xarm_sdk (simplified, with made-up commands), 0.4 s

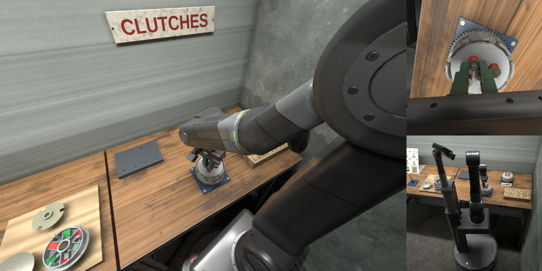R 118 311 967, 0 0 -100, -26 97 0, 16. Base. Head 50 45. Camera -118 64 1476, 46 54 -71, 77 -64 0
arm.set_servo_cartesian([117.7, 310.7, 966.6, -179.9, -0.1, -164.9])
arm.set_gripper_position(122)
base.move(0.0, 0.0, 0.0)
head.move(50.0, 44.9)

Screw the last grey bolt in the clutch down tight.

arm.set_servo_cartesian([118.0, 310.5, 967.0, -179.8, -0.1, -135.6])
arm.set_gripper_position(0)
base.move(-0.1, 0.1, 0.0)
